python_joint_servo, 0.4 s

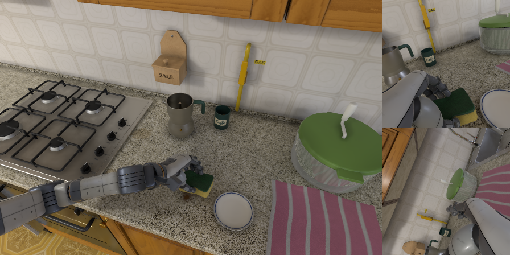R joints 25 36 -12 108 -94 38 -108, 515 -83 264, 12 98 17, 97 -8 -22, 96, tips 15 -12 123, 21 106 124, 4 106 125, -13 107 122, -28 104 102. L joints 23 37 -20 113 8 -76 76, 542 233 75, 43 -23 -87, -75 -64 -20, 43, tips 17 -17 125, 21 -74 126, 4 -77 126, -13 -80 122, -28 -73 109. Torso joints 624. Camera 373 -79 649, 32 63 -71, 89 -46 -1
right.servo_j([0.438, 0.637, -0.214, 1.885, -1.635, 0.659, -1.877])
right.gripper.move(0.096)
right.move_thumb(0.015, -0.012, 0.123)
right.move_index(0.021, 0.106, 0.124)
right.move_middle(0.004, 0.106, 0.125)
right.move_ring(-0.013, 0.107, 0.122)
right.move_little(-0.028, 0.104, 0.102)
left.servo_j([0.402, 0.638, -0.357, 1.965, 0.147, -1.325, 1.319])
left.gripper.move(0.043)
left.move_thumb(0.017, -0.017, 0.125)
left.move_index(0.021, -0.074, 0.126)
left.move_middle(0.004, -0.077, 0.126)
left.move_ring(-0.013, -0.080, 0.122)
left.move_little(-0.028, -0.073, 0.109)
torso.move(0.624)

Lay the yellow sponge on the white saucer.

right.servo_j([0.438, 0.637, -0.214, 1.886, -1.634, 0.659, -1.877])
left.servo_j([0.628, 0.383, -0.544, 1.695, -0.018, -1.337, 1.358])
left.gripper.move(0.029)
left.move_thumb(0.015, -0.022, 0.125)
left.move_index(0.021, -0.074, 0.125)
left.move_middle(0.004, -0.076, 0.125)
left.move_ring(-0.013, -0.079, 0.122)
left.move_little(-0.027, -0.072, 0.109)
